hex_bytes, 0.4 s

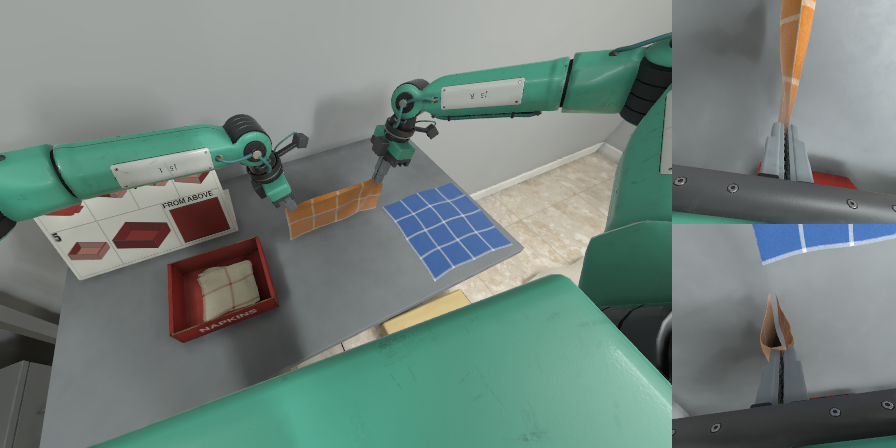R 112 490 529, -24 97 -11, 41 0 -91, 2. L -109 490 430, 24 96 11, 41 0 -91, 2. Base. Head -19 53. Camera 1518, 0 80 60, 100 0 0

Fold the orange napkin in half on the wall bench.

805BC480C800800800FA1800BC1801800800800F50800800800800800
